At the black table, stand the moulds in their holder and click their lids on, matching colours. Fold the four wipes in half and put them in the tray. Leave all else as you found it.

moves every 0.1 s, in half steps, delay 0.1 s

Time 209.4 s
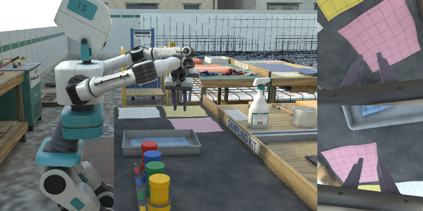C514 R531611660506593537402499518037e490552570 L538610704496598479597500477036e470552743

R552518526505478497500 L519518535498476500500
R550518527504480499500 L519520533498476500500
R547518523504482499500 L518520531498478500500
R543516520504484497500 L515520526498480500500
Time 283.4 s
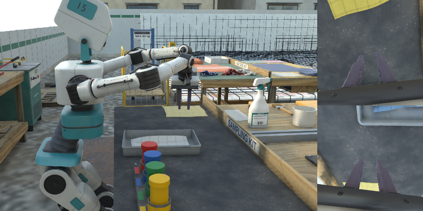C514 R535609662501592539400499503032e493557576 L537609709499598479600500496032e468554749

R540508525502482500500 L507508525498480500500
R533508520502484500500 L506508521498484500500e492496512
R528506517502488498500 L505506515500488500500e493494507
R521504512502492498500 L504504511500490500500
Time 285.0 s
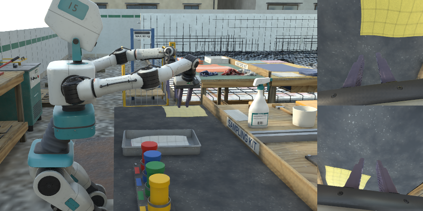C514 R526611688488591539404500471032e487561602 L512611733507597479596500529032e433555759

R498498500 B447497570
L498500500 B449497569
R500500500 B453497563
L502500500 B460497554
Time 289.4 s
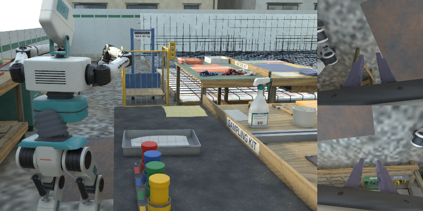C514 R389612849460591506485500401032e450561778 L342612856522597497515500599032e286555796

B502500494
B502500486
B505500475
L502502502 B507500465
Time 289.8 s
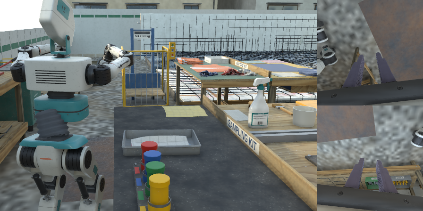C514 R395611848460591508481500402032e453561775 L349611858522597496519499598032e290555800

R504500501 B509500456
B511499447
R502500500 L502500500500502500500 B513499439
B515499433
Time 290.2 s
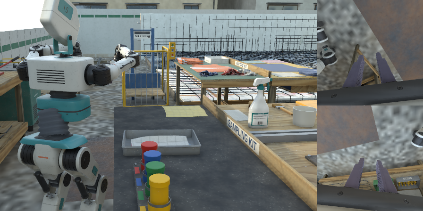C514 R419611846462591514466500406032e465561765 L374611863522597493534499594032e307555815

L502500500 B516499428
B516499424
R502500498 L502500500 B516499422
B516499421
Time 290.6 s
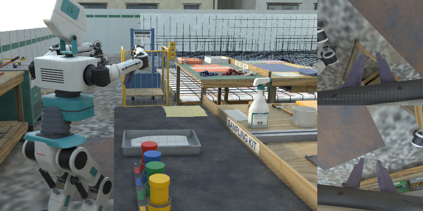C514 R452611836466591522445500416032e478561747 L413611863519597488555500583032e336555831

B516499421
B516499422
R500500500 B515499426
B514499430
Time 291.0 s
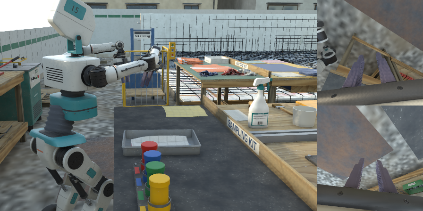C514 R483611818472591530427500431032e488561725 L451611853516597484573500568032e369555841

B513499436
B512499443
R498500502 B510499451
L498500502 B508500459
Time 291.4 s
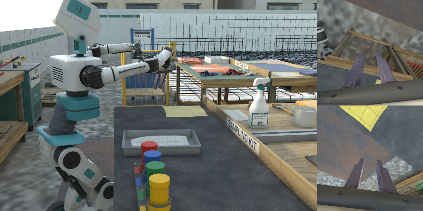C514 R503611801478591534416500445032e491561708 L477611841512597481584500554032e395555843

B507500469
B505500479
L498500502 B502500489
R498500502 L496498501500498500500
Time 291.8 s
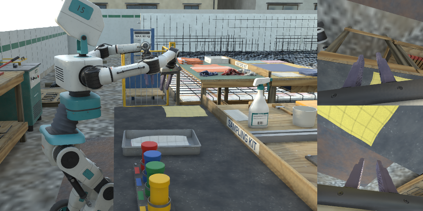C514 R510611793480591536413500451032e491561701 L487612835511597481588500548032e405555842

L496498501 B500500499
B501500498
B501500495
B501500494
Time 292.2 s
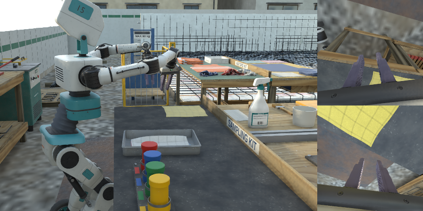C514 R511611792480591536412500452032e491561701 L488611834511597481588500548032e405555843

B502500492
B502500491
B502500490
B502500489
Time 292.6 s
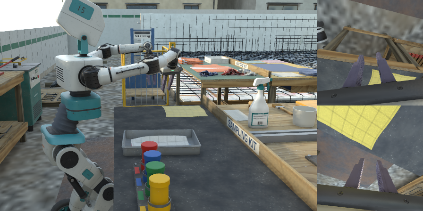C514 R513611789481591536411500454032e491561698 L491611832511597480589500546032e409555842

B503500487
R500500500 B503500486
B503500485
B503500485
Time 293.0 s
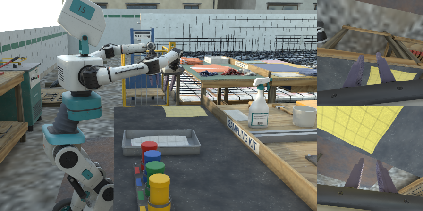C514 R517611784483591537409500458032e491561694 L497611827510597480591500542032e415555841

B503500484
B504500483
B504500483
B504500483
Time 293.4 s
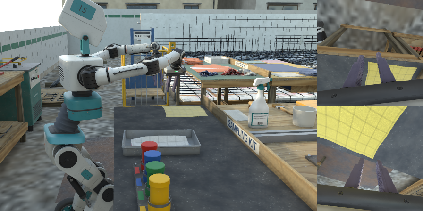C514 R520611779485591538408500462032e491561691 L502611823509597479592500538032e421555840

B503500483
B503500482
B504500482
B504500483
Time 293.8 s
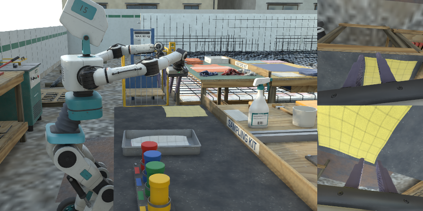C514 R525611771487591539405500468032e490561684 L509611816508597479595500533032e430555838

B503500483
L500500500 B503500483
B503500484
B503500485
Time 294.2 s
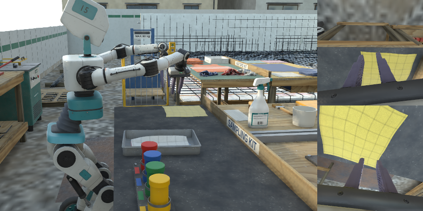C514 R528611764489591539404500472032e489561679 L515611810507597479596500528032e437555836

B503500486
B503500487
B503500488
B502500489
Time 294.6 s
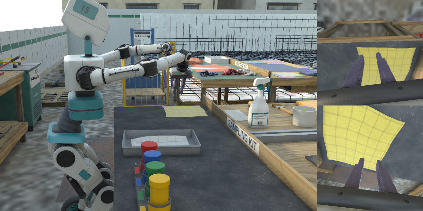C514 R531611759490591540403500476032e489561675 L520611805506597478597500524032e443555834

B502500490
B502500492
B502500493
B501500495
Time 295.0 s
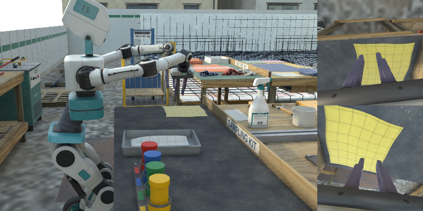C514 R532611755491591540402500479032e488561673 L522611802505597478598500522032e446555833

B501500496
hold
hold
hold
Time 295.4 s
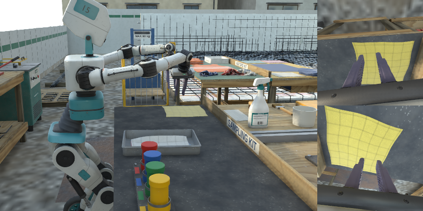C514 R533611754492591540402500480032e488561672 L523611801505597478598500521032e447555833

hold
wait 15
B500500495
B500500482
B500500468
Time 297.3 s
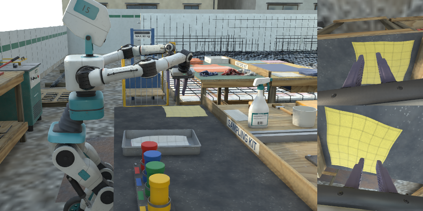C514 R533611751493591540402500482032e487561670 L525611798505597478598500519032e450555831

R501500496 L501500496 B500500464
B500500474
hold
R499500506 L499500506
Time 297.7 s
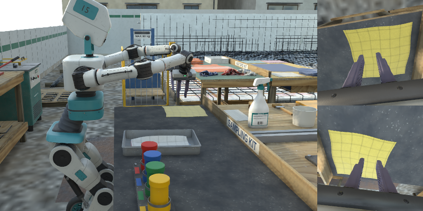C514 R535611739496591541401500489032e482561662 L530611786503597478599500511032e458555826

R499500504
hold
hold
hold
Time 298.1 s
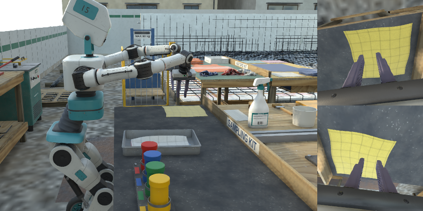C514 R535611740496591541401500489032e482561663 L530611787503597478599500511032e457555826

hold
R504510501 L504510501
R507520503502500500500 L509522502
R509532506504502501500 L513532506500502500500
R513536506 L516536507
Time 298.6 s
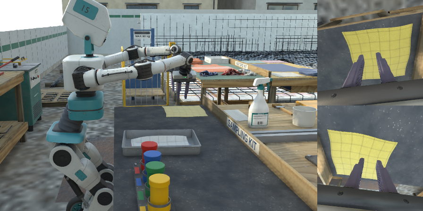C514 R536615741495591542401500490032e483563663 L531615788503597478599500511032e458557825

R516538507504502499500 L516540507
R514538507 L516540507
R514538507504502499500 L515540505500502500500
R514538507504502501500 L516538507
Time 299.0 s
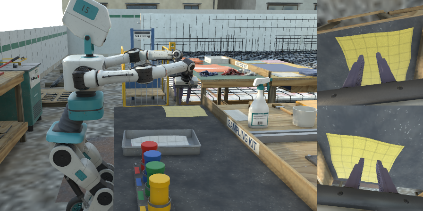C514 R539624742496590544400500491032e483568665 L535624789502597477600500510032e460561823

R516538507504502501500 L516540507500502500500
R514538507504500499500 L516540507
R513538506504500499500 L516538507
R513534506504502499500 L515536505
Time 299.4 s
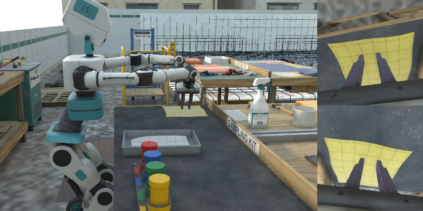C514 R542632743496588547400500491032e484573668 L538633791502597477600500509032e463566820

R509526506 L513528504500502500500
R507518503 L507520503
R504510501 L502508502
hold
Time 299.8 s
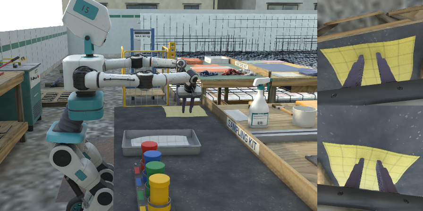C514 R544636744496588548400500492032e484576670 L540637792502597477600500508032e464569817

hold
hold
R500500500 L502502500
R500504500502500502500 L502504500
R500506500 L500506500
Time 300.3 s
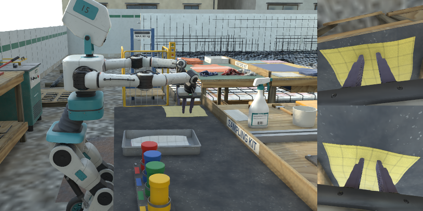C514 R544637744496587548400500492032e484576670 L540637792502597477600500508032e464569816

R500508500 L500506500
R500506500 L500508500
R500506500 L500508500502500500500
R500508500 L500506500
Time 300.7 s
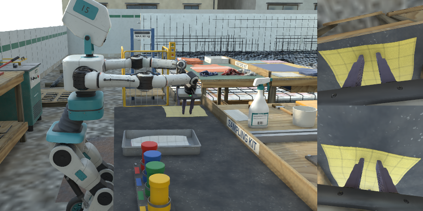C514 R544638744496587549400500492032e484577670 L540639792502597477600500508032e464570816

R500508500 L500506500
R500506500 L500506500
R500506500 L502506500
R500506500 L502506500
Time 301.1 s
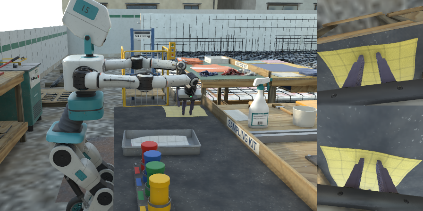C514 R544639744496587549400500492032e484578671 L540640792502598478600500508032e465571816

L500504500
hold
hold
R500502500 L500502500
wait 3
